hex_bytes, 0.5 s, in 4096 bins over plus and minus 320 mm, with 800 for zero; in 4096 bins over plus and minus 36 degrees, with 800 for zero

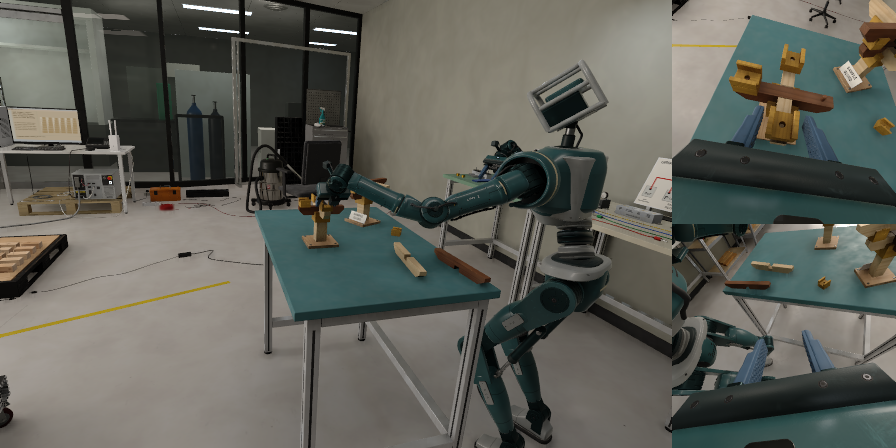R 682 276 1691, -59 58 -56, -69 0 72, 50. L -17 346 1367, -23 62 75, 96 1 29, 55. Base. Camera 1325, 2 30 95, 100 -5 0

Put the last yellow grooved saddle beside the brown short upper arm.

8008008008008008008C690C91879C78A80186480C800800800
